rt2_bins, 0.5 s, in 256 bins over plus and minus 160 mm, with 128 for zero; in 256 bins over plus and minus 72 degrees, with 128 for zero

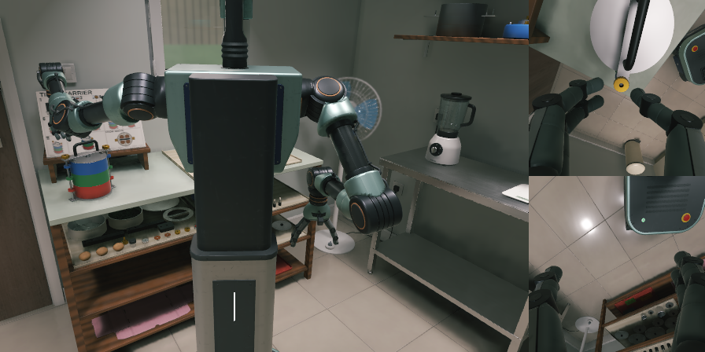R 161 -267 794, 0 0 -100, 0 100 0, 126, tips 0 -75 146, 12 74 147, -12 74 147. L 489 654 1062, 0 -1 -100, -55 -84 0, 31, tips 0 25 145, 12 -23 147, -12 -23 146. Base. Camera -888 -12 1465, 92 -7 -38, -6 -100 3

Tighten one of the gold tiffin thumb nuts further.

0 128 128 128 128 128 128 0 128 128 128 128 128 128 128 128 128 160 129 136 128 128 174 193 128 128 128 128 128 128 128 128 128 128 128 128
